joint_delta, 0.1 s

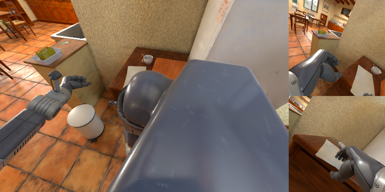R joints 91 -23 -33 116 -47 -29 36, 269 -545 16, 12 -56 -82, 17 -80 57, 50, tips 15 14 124, 21 79 125, 4 79 125, -13 80 122, -27 82 109. L joints -23 92 -107 55 66 -10 104, 456 -397 203, -29 -81 -50, -92 38 -7, 22, tips 15 -28 125, 21 -66 125, 4 -65 125, -12 -66 122, -27 -68 109. Torso joints 651. Camera 54 -76 578, 17 -62 -76, -96 -27 0

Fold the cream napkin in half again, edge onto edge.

R502492506495493514506501t500500500m500500500r500501500l500501500 L500500500500500500500499t500499500i500501499m500501500r500500500l500500500
